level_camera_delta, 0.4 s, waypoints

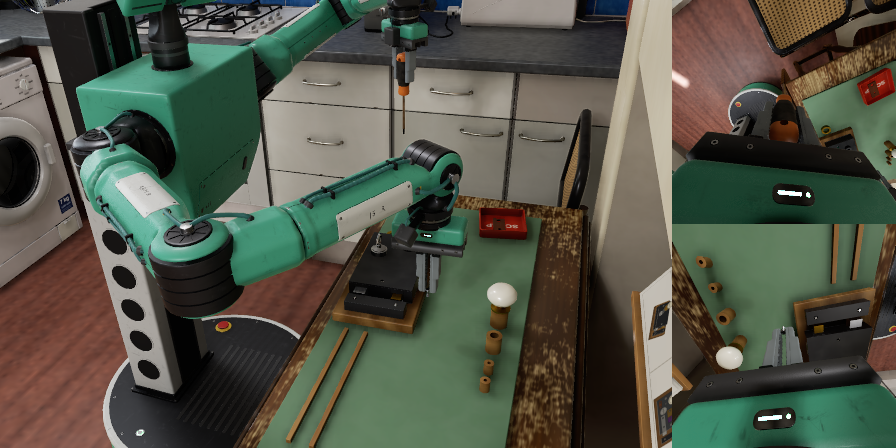R 122 611 829, 1 100 0, -94 1 33, 7. L 136 448 1420, 0 100 -1, 55 -1 -83, 31. Base. Camera 1469, -2 51 86, 100 5 0

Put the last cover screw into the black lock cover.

R444504569501518501493 L500499500500500500469 B500500499
